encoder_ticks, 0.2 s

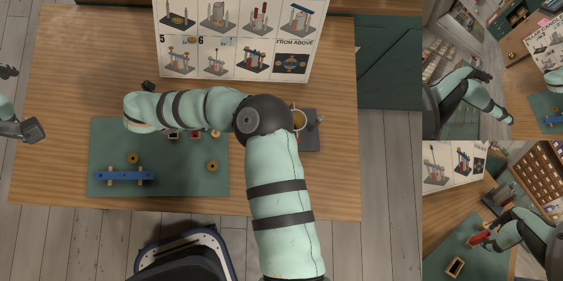R joints 91 34 -113 81 -119 108 -43, 460 -209 953, 0 -1 -100, -32 -95 1, 17, tips 12 19 104, 13 60 105, 5 36 62. L joints 128 49 -87 95 123 -95 103, 467 31 1350, 0 0 -100, -100 0 0, 81, tips 13 10 103, 18 -89 104, 3 -90 105. Torso joints 359. Base. Camera 226 -174 1829, 21 -7 -98, -32 -95 0
3083,2436,764,2973,692,3272,1553,17,12,19,104,13,60,105,5,36,62,3505,2602,1054,3133,3450,962,3223,81,13,10,103,18,-89,104,3,-90,105,359,0,0,2048

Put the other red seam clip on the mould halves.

3076,2431,763,2966,690,3266,1556,16,12,19,104,13,60,105,5,37,62,3505,2602,1054,3133,3450,962,3224,81,13,10,103,18,-89,104,3,-90,105,359,0,0,2048
